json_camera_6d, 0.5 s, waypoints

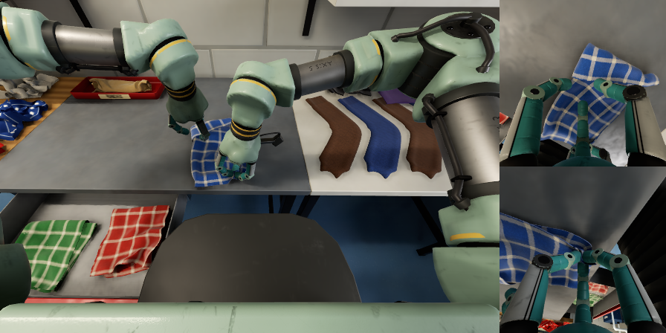R -41 16 496, -21 59 78, -21 75 -63, 3, tips 0 -11 144, 8 3 142, -8 5 142. L -155 -107 534, -8 36 93, 30 -88 37, 39, tips 0 28 147, 24 -14 147, -24 -13 147. Base. Head 0 52. Camera 1201, 0 -62 -79
{"right": {"position": [-0.041, 0.016, 0.496], "rotation": [0.955, 0.296, 0.027, -0.214, 0.748, -0.628], "gripper": 0.003, "thumb": [0.000, -0.011, 0.144], "index": [0.008, 0.003, 0.142], "middle": [-0.008, 0.005, 0.142]}, "left": {"position": [-0.155, -0.107, 0.534], "rotation": [-0.950, -0.311, 0.040, 0.303, -0.880, 0.366], "gripper": 0.039, "thumb": [0.000, 0.028, 0.147], "index": [0.024, -0.014, 0.147], "middle": [-0.024, -0.013, 0.147]}, "base": [0.000, 0.000, 0.000], "head": [-0.001, 0.902]}

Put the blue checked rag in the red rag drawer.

{"right": {"position": [-0.041, 0.016, 0.497], "rotation": [0.955, 0.297, 0.027, -0.214, 0.748, -0.628], "gripper": 0.018, "thumb": [0.000, 0.010, 0.130], "index": [-0.018, -0.010, 0.122], "middle": [0.017, -0.009, 0.122]}, "left": {"position": [-0.142, -0.113, 0.546], "rotation": [-0.845, -0.534, -0.013, 0.496, -0.792, 0.356], "gripper": 0.046, "thumb": [0.000, 0.032, 0.147], "index": [0.027, -0.015, 0.147], "middle": [-0.027, -0.016, 0.147]}, "base": [0.000, 0.000, 0.000], "head": [0.000, 0.900]}
